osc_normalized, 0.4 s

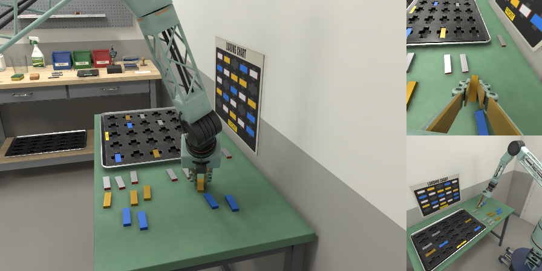R 820 213 32, 15 55 -82, 97 -26 0, 21. Base. Camera 534 -812 651, 26 88 -39, 96 -28 0

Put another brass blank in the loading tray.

[0.000, 0.000, 0.049, 0.000, 0.000, 0.000, 0.89, 0.000, 0.000, 0.000]
